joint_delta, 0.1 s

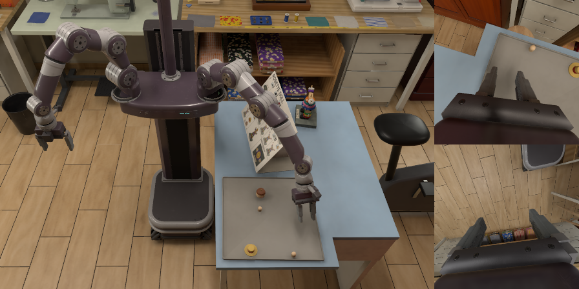R joints 43 7 40 94 0 40 -43, 323 -432 248, 0 0 -100, 0 100 0, 94. L joints 42 60 38 33 37 24 115, 563 565 99, 52 13 -84, 14 -99 -6, 41. Torso joints 813. Base. Camera 1305 184 1374, -66 2 -75, 1 100 1

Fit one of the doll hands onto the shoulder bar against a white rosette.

L464557567357699467374500 B500500500
